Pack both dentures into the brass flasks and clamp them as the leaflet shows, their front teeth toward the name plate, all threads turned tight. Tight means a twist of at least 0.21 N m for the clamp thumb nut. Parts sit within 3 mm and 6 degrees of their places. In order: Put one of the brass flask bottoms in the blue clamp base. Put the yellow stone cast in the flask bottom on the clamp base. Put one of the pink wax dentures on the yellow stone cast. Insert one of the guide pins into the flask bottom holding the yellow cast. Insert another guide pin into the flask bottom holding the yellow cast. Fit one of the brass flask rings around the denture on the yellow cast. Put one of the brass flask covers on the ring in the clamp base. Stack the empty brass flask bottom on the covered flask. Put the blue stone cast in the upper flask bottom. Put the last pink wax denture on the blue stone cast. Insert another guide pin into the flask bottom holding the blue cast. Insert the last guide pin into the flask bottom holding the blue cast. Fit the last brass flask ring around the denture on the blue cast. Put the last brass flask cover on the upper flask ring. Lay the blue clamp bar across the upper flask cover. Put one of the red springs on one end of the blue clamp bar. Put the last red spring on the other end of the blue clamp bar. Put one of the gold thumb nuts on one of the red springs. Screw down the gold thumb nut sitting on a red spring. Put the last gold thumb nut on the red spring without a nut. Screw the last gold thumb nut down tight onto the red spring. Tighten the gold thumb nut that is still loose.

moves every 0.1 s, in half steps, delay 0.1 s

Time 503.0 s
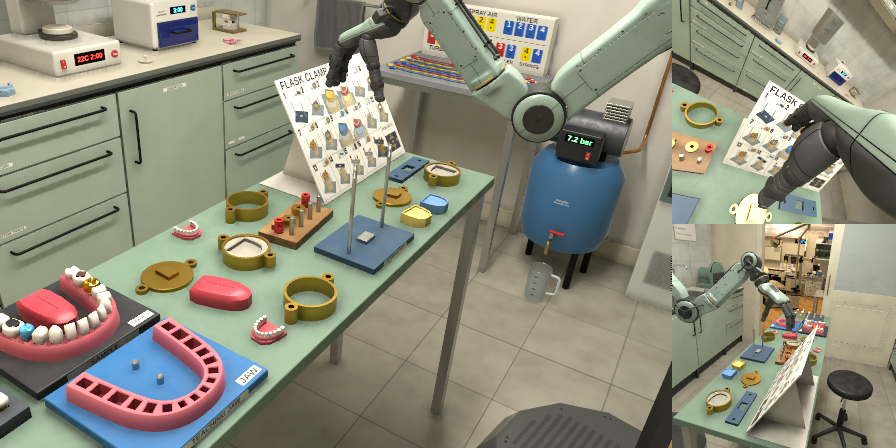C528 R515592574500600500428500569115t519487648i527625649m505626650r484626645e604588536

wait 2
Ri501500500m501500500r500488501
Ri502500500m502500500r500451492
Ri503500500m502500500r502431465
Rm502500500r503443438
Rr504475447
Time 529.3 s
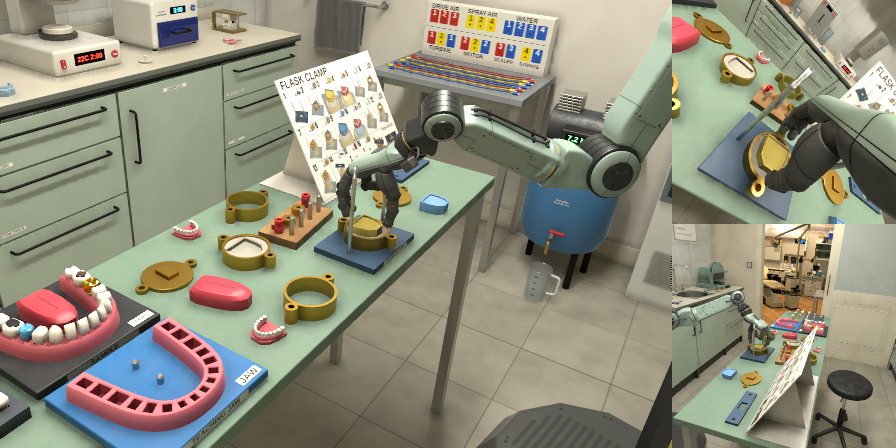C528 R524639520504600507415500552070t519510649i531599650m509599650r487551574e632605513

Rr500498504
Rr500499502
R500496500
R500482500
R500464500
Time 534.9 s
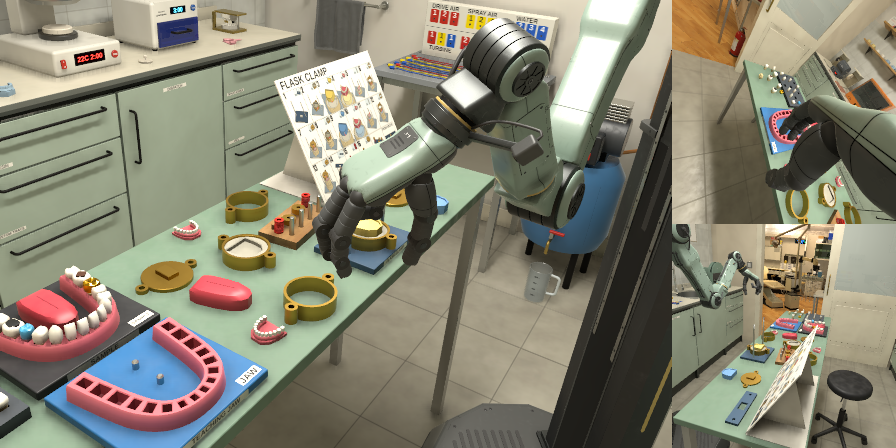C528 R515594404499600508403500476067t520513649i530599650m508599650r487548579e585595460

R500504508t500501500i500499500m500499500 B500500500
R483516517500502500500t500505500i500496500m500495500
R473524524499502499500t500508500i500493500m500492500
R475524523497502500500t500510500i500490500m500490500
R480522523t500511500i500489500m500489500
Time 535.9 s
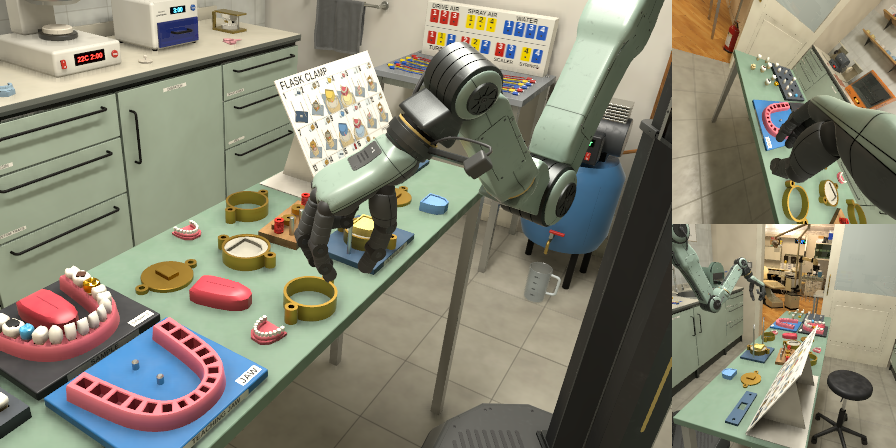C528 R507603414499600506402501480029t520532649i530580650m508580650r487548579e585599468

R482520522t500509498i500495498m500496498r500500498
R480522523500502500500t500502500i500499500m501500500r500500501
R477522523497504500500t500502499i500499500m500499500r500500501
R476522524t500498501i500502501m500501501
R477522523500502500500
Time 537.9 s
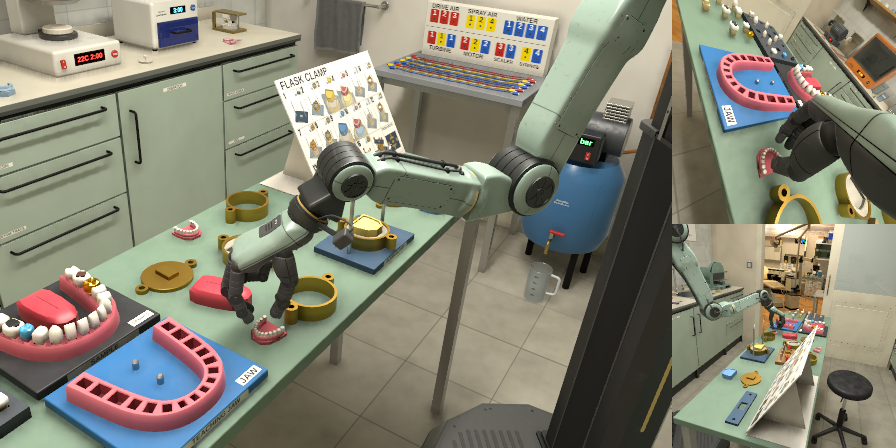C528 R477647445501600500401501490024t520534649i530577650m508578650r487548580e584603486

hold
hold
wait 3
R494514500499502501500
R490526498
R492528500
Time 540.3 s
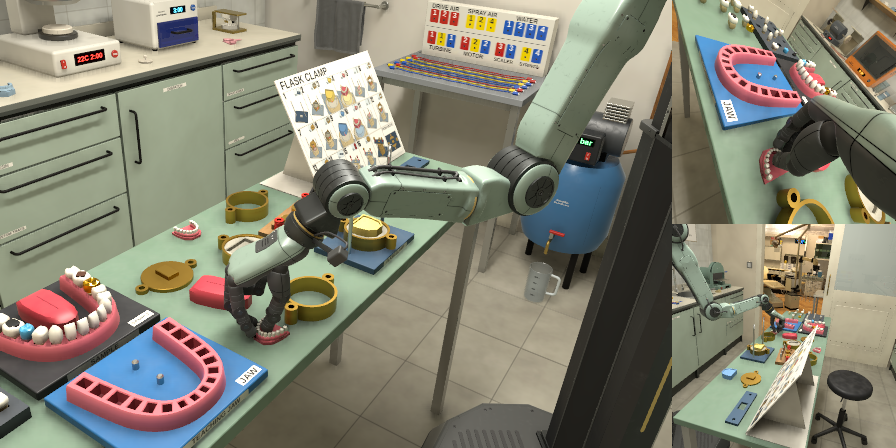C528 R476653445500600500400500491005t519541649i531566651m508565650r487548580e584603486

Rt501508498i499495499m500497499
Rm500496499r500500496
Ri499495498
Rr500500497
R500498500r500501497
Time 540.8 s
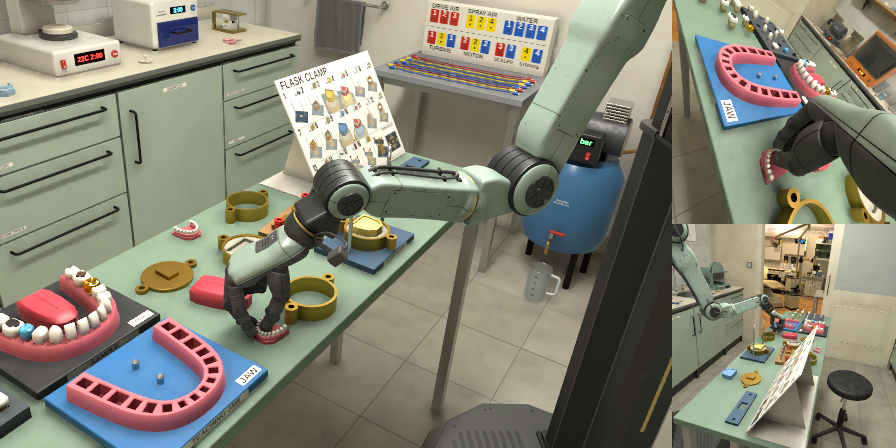C528 R476653445500600500400500491004t519542649i531566651m508565650r487548573e584603486

R500482500
R500468500
R500462500r500501498
R500466500500496500500
R500480500500474500500
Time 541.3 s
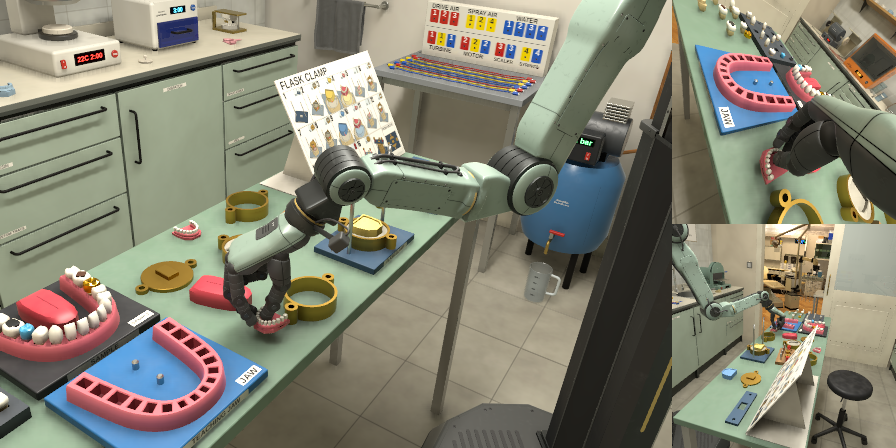C528 R476646445500600500400500491004t519542649i531566650m508565650r487550570e584603486

R499492501500450500500
R499498501500440500500
R499500501500438500500t502509497i499495498r500501499
R500500500499438499500t502511497i499494498m499496498
R500500500499436499500
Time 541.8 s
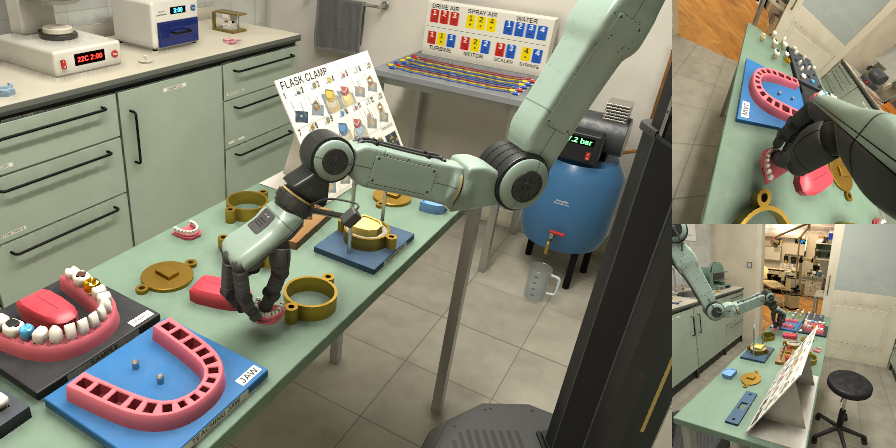C528 R476645445500600500417500445004t520543649i531566650m508565650r487551569e581602489

R500500500500434500500t502510497r500501499
R500500500500434500500
R500500500499432499500
R499500501499428499500
R499498499499428499500
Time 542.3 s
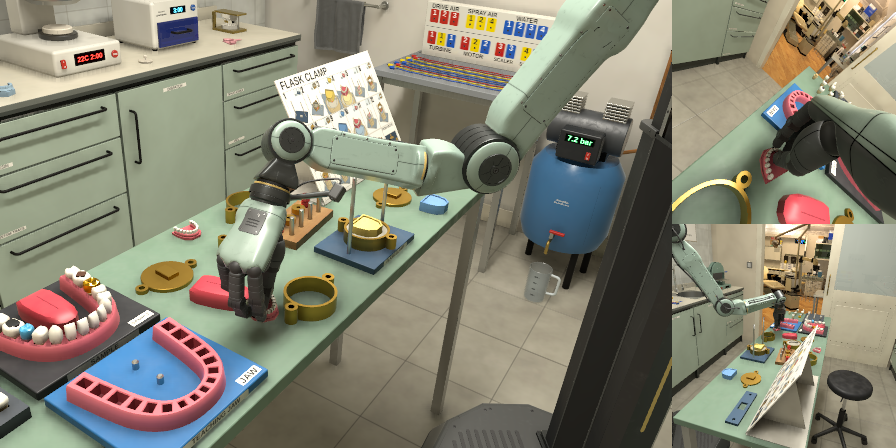C528 R476645445499600500466500406003t520543649i531566651m508565650r487552568e568596491

R500498500500432497500
R500506500501448499500
R500518500500476500500
R503528500
R501532501
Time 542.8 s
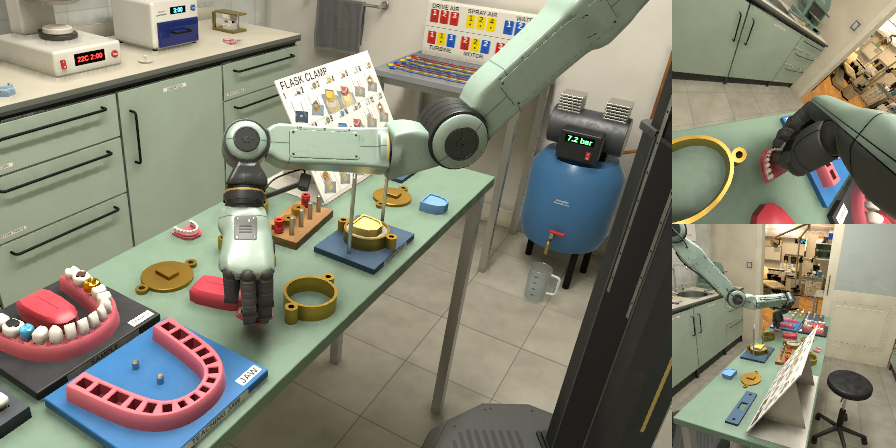C528 R476648445499600500510500401003t520543649i531566651m508565650r487552568e552585490

R500528500
R500518500500500500500
R500510500
hold
hold
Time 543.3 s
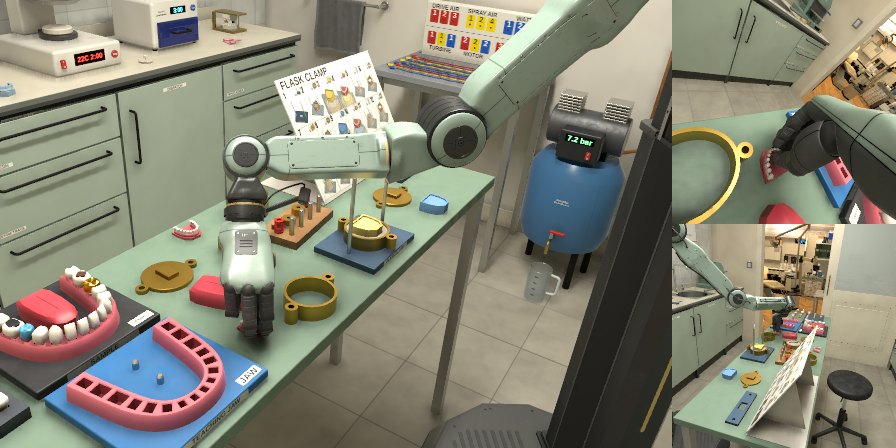C528 R476653445500600500510500401003t520543649i531566650m508565650r487552568e552584490

hold
Rt502508498m500497499
R500498500t501503499i499498499m500499499
Rt500499500i500501500m500501500
hold
Ri500501500m500501500
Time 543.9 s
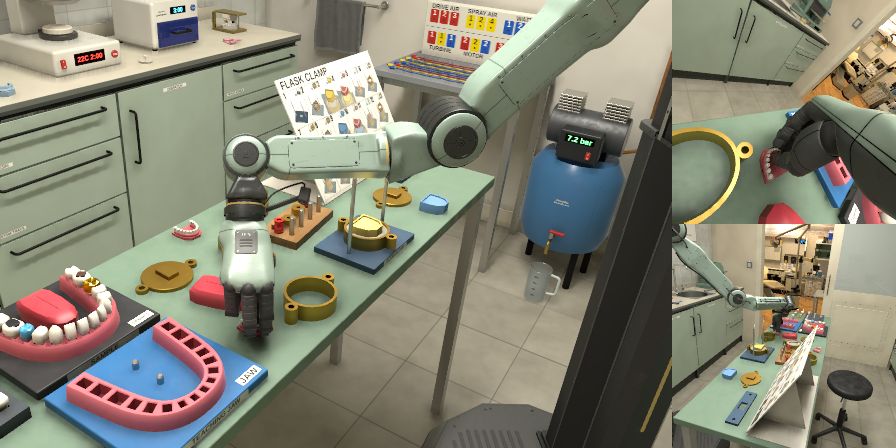C528 R476653445500600500510500401005t520542649i531567651m508566650r487552568e552584490

R500498500t500499500i500501500m500501500
R500488500t500497500i500503500m500503500
R500476500t500494500i500507500m500508500r500499503
R500474500i500507500r500497507
R500478500500504500500t500498500m500505500r500497508
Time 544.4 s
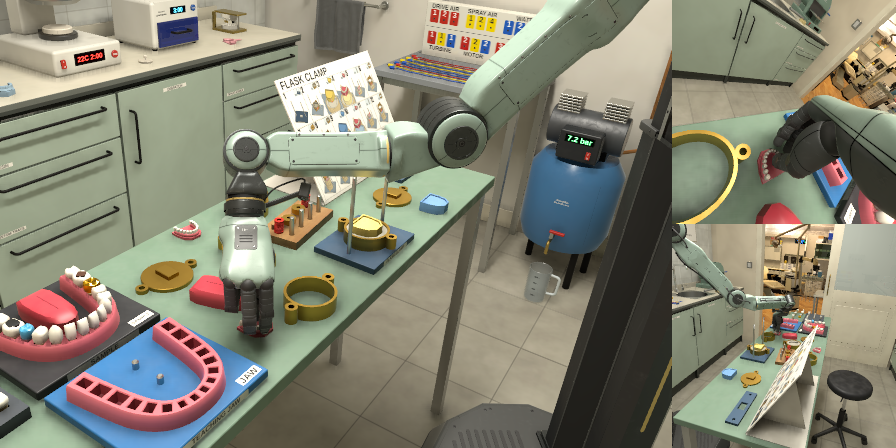C528 R476650445499600500510500400013t519538649i531571651m508570650r487552568e552585490

R500486500500526500500t500501500r500498507
R500496500499550499500r500500505
R503500500500564500500i499500499r500500503
R503500500500572500500
R501500499500572500500r500500501
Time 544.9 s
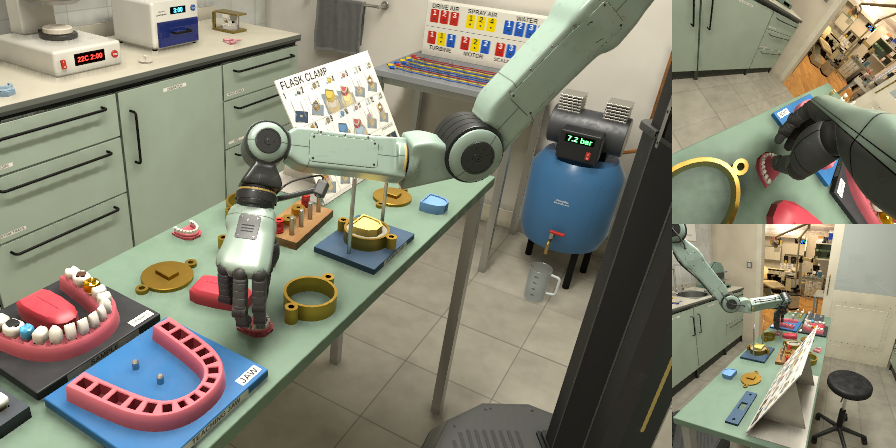C528 R476647445500600500477500403019t519537649i531576650m508575650r487549579e562593491

R500500500500568500500
R499502499500566500500
R500502500501562501500
R500500500501560501500
R500500500501560501500
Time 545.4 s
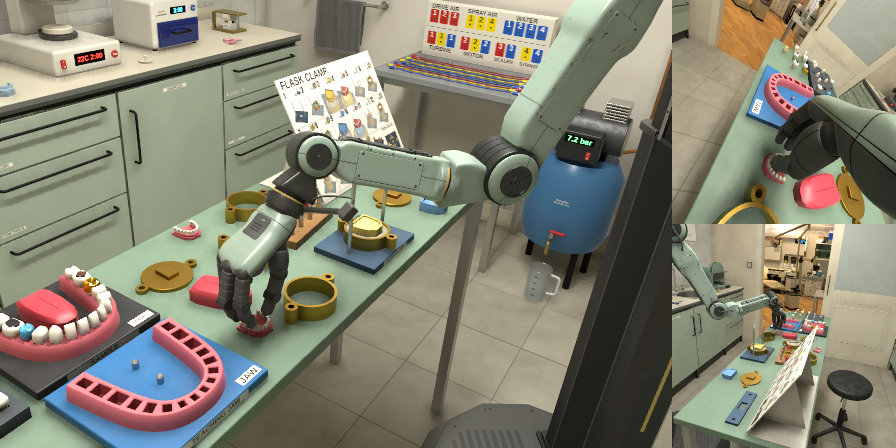C528 R476647445500600500423500436019t520537649i530576650m508575650r487549580e578601490

R500500500501560501500
R500502500500560500500
R499500499500560500500
R500500497501560501500
R501500499503562500500
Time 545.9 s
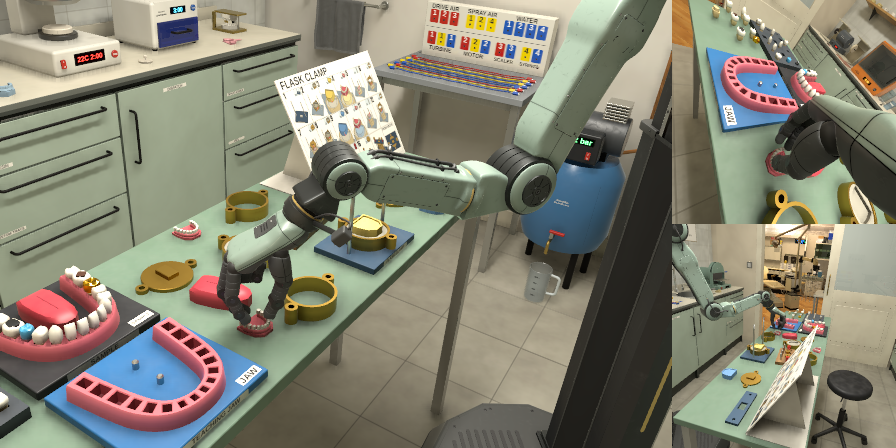C528 R476647445500600499401500489019t519537649i530576650m508575650r487549580e584603487

R500500500501564499500
R499500499501564499500
R499500499501562499500
R500500500501548499500
hold
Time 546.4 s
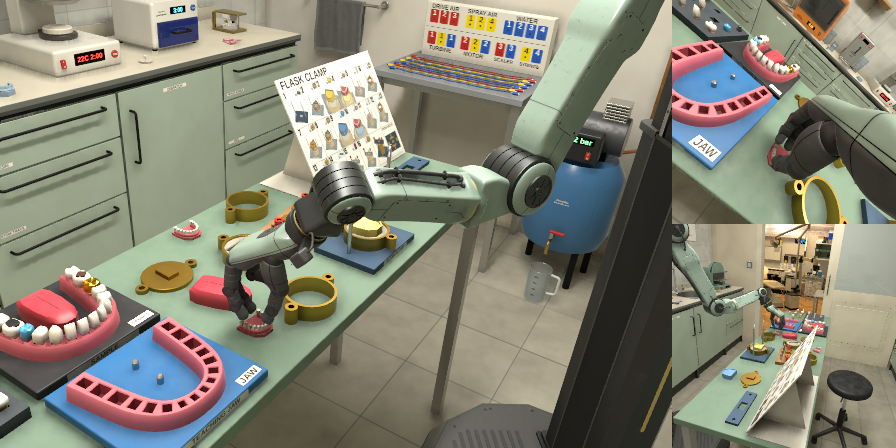C528 R476647445500600499409500542019t519537649i530576650m508575650r487549580e579599478

R500500500500504500500
hold
hold
R500500506507500496500t500496500i500503500m500504500
R501500513512500492500t500493500i500507500m500507500
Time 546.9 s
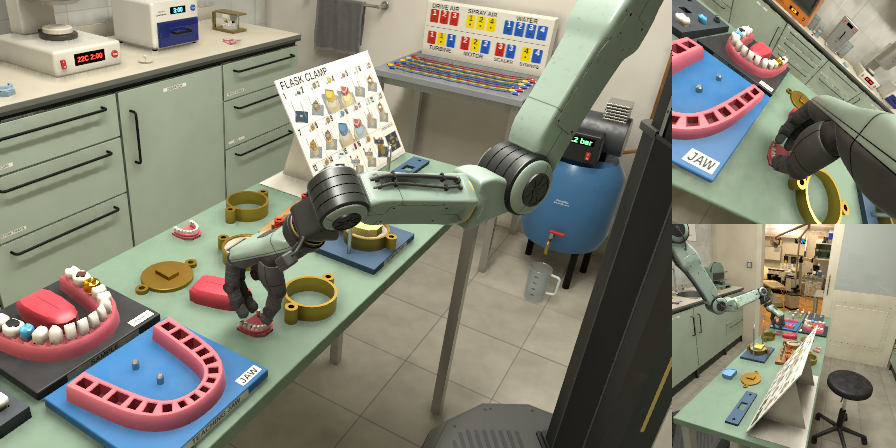C528 R476647445499600499417500556019t519537649i530576650m508575650r487549580e577598476

R499498514512500492500t500490500i500509500m500510500
R498498513510500493500t500489500i500510500m500510500
R500498508t500489500i500511500m500511500
Rt500492500m500508500
Rt500495500
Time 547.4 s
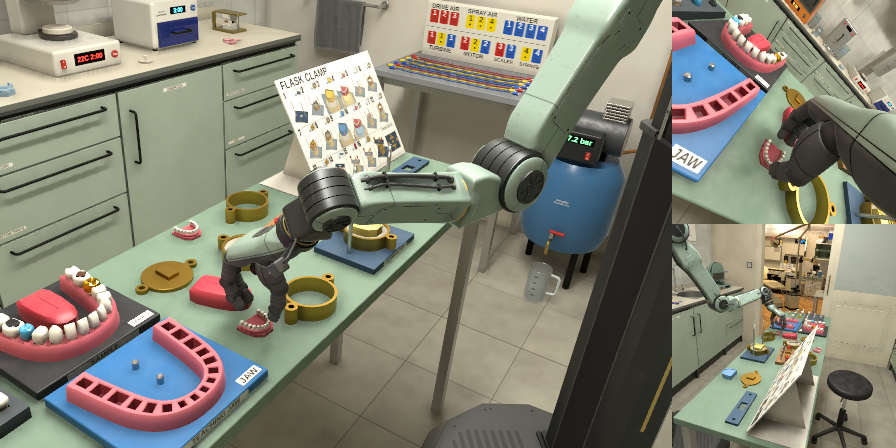C528 R476647448505600508417500556047t519523649i530589650m508589650r487549580e574596474

R500500500i500502500
hold
hold
hold
R501516501501504499500
R504530502500508497500
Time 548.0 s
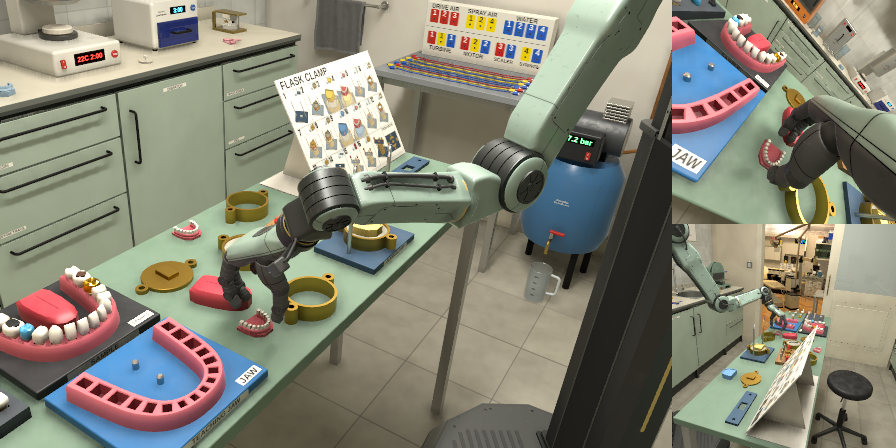C528 R476647449505600508417500556056t519519649i530594650m508594650r487549580e574596475

R503530500
R501524501
R501514501
hold
hold
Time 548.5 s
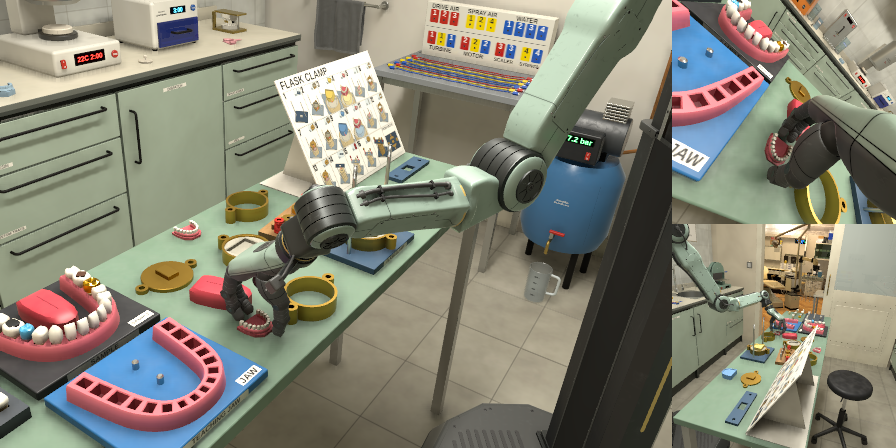C528 R476653449507599508419501559056t519519649i530594650m508594650r487549580e574596474

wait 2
Rt500504500i500497500m500496500
Rt500506500i500496500m500495500
Ri500496500m500495500
Rt500505500i500496500m500495500
Rt500504500i500496500m500495500
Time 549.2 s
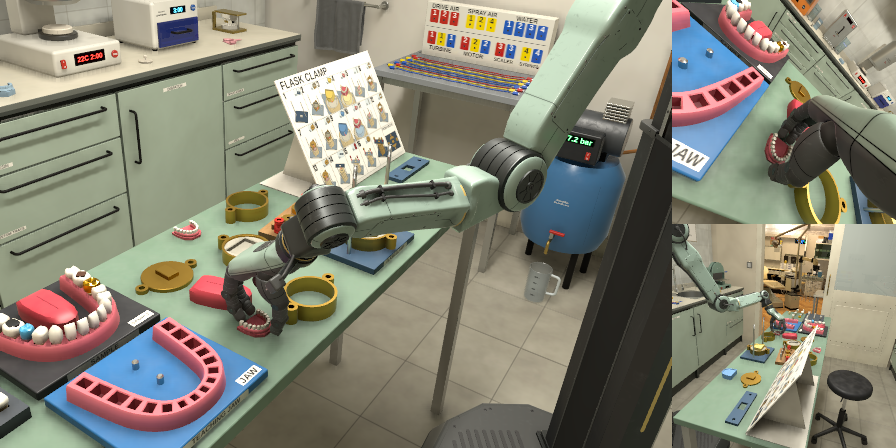C528 R476653449507599508419501559047t519524649i530590650m508589650r487549580e574596474

Rt500504500i500496500m500495500
Rt500504500i500496501m500495500
Rt500505500i500496501m500495500
Rt500500499i500495500m500494500
Rt500503499i500498499m500499499
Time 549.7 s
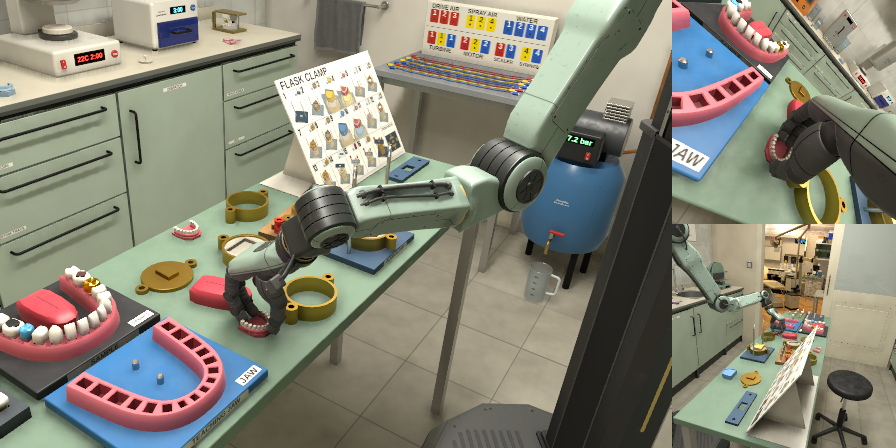C528 R476653449507599508419501559036t520528649i530585651m508582650r487549580e574596474

Rt501508498i500498498m500498498r500500497
Rt501512498i500498499r500500496
Rm500497499
Rt500508499i500496500m500496499r500500497
Rr500500497
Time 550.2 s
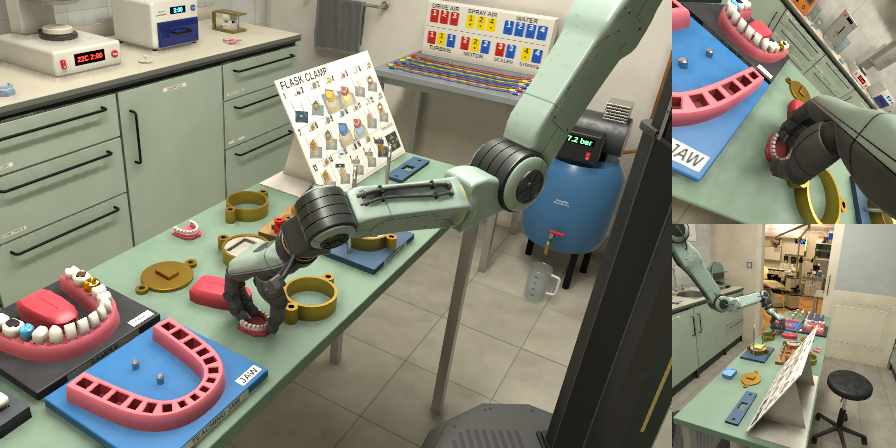C528 R476653449507599508419501559034t520530648i530584650m508582650r487549576e574596474

Rr500500497
Rr500501497
R500492500
R500478500r500501497
R500460500
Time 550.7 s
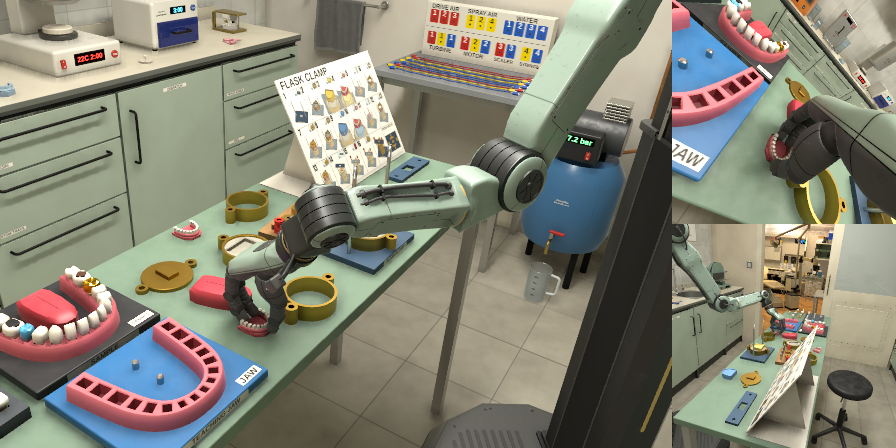C528 R476653449507599508419501559033t519530649i531583650m509581650r487550571e574596474

R500442500r500501497
R500430500
R499426499
R499436499
R500452500
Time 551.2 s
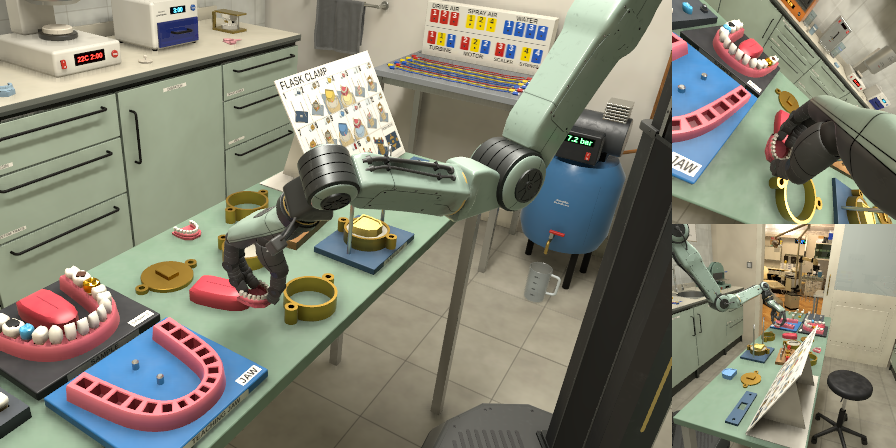C528 R476639449506599508419500559033t519530649i531583650m509581650r487551568e572595473

R500472500
R500488500
Rt502508499r500501499
hold
hold
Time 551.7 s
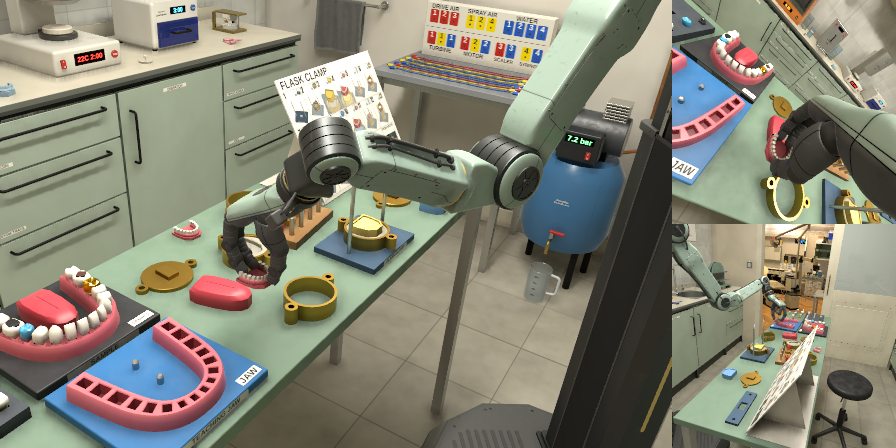C528 R476630449507599508419501559033t519530649i531583650m509581650r487551568e571594473

B497500500
B487500500
B474500500
B462500500
B454500500
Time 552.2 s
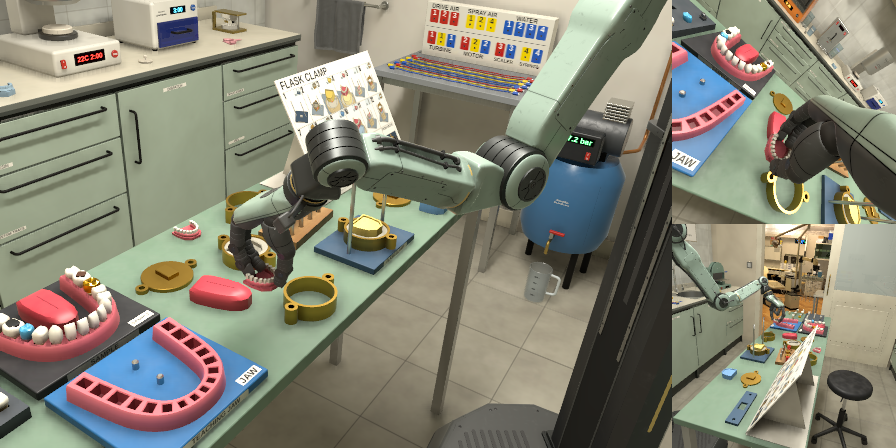C528 R479630449507599508419501559033t520530649i531584650m509581650r487552567e577594473

B450500500
B450500500
B453500500
B461500500
B472500500
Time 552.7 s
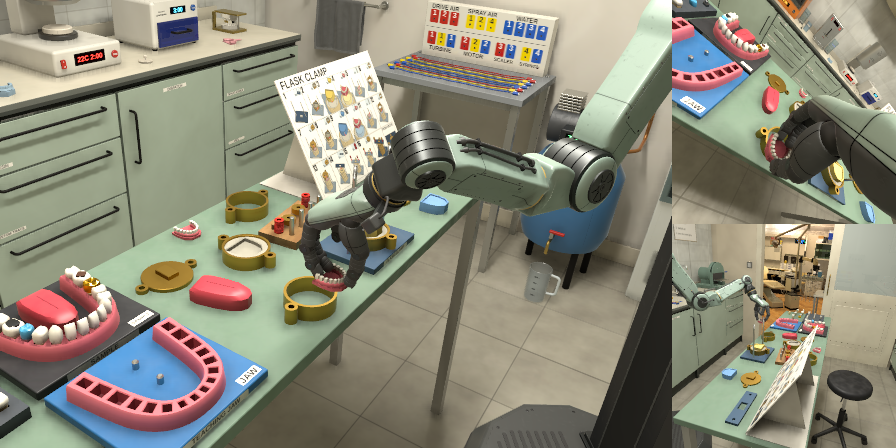C528 R506629449507599508419501559033t520530649i531584650m509581650r487552567e603594473

B485500500
B495500502
B500500510
B501500521
B501500532
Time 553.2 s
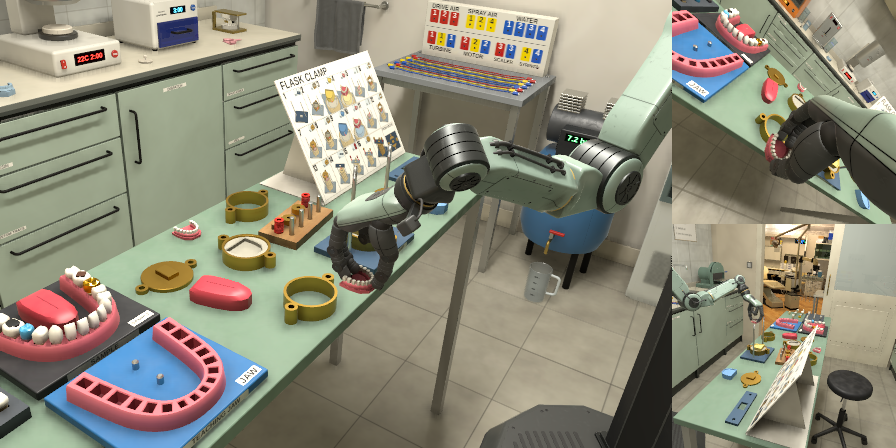C528 R517630448507599508418501558033t520530649i531584650m509581650r487552567e612594473

R506498497 B500500541
R503500497 B500500549
B500500555
R499500499 B500500559
B500500561
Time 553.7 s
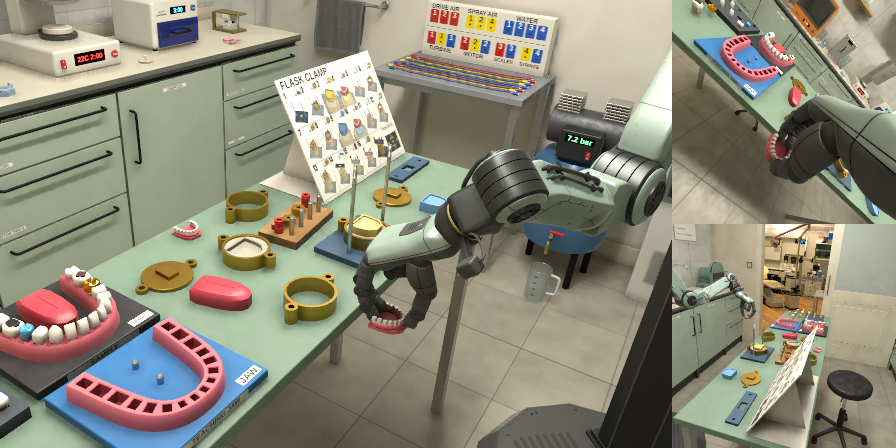C528 R528630422505599509410501543033t520530649i531584650m509581650r487552567e617594462

B500500561
B500500560
B500500556
B500500550
B500500542
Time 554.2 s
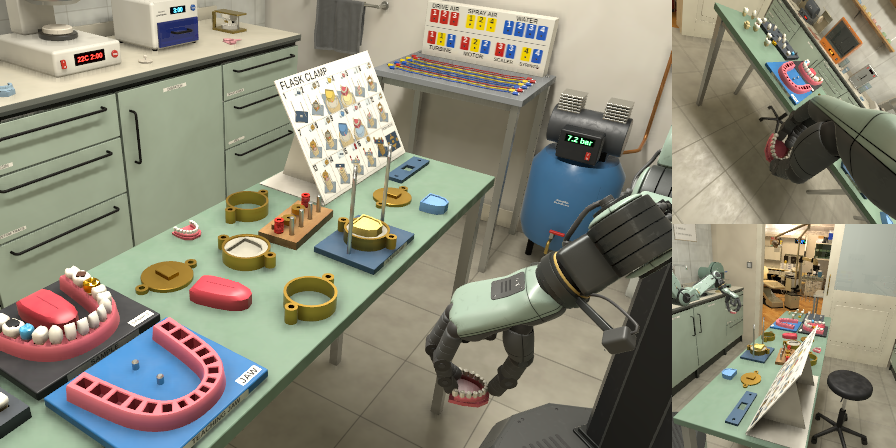C528 R551630389503599510402501522033t520530649i531584650m509581650r487552567e628594449

B500500534
R499500501 B500500524
B500500513
R497500503
R497498503
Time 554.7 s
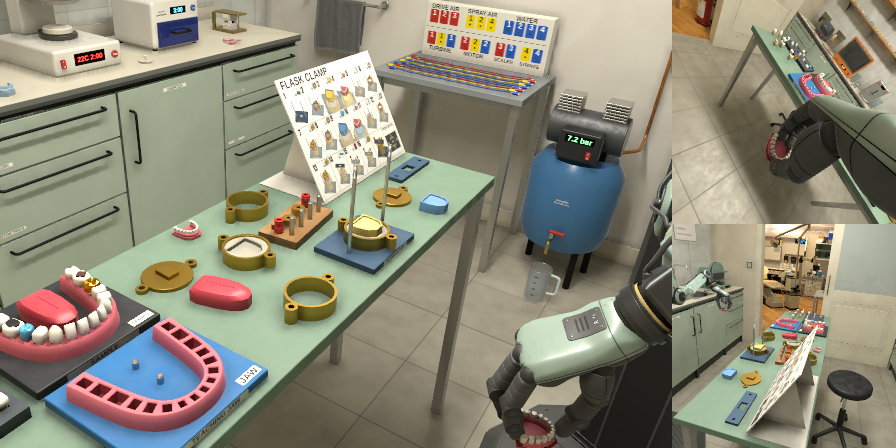C528 R565630375501599511401500510033t520530649i531584650m509581650r487552567e635594443

hold
hold
hold
R496496517500502500500
R489490539
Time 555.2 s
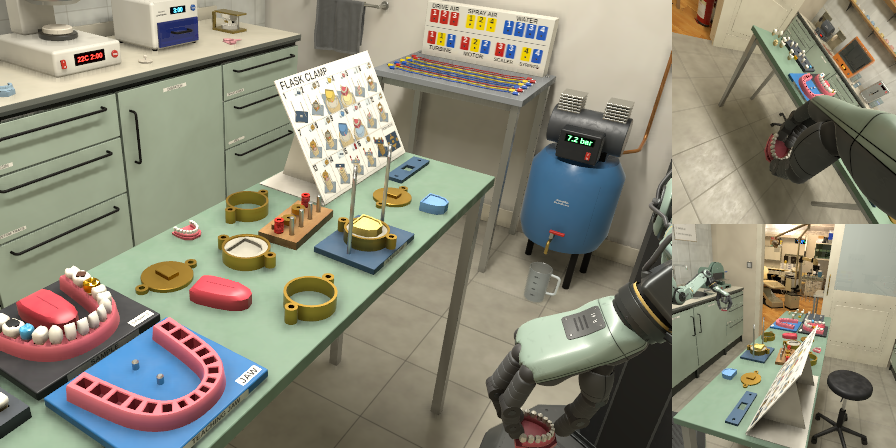C528 R564630375502599511401501510033t520530649i531584650m509581650r487552567e635594443

R482484564500504500500
R477480582500508500500
R474478593500508500500
R472476598501508499500
R472476600501508499500
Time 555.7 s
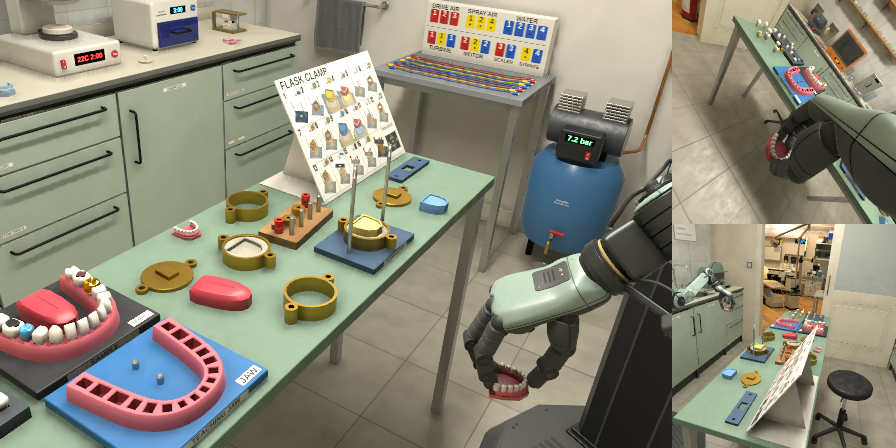C528 R559625394502600510401500515033t520530649i531584650m509581650r487552567e635599453

R472476600503508500500t500508498
R473476602503508500500
R472476600501510501500
R473476599500510500500
R473476599501508499500
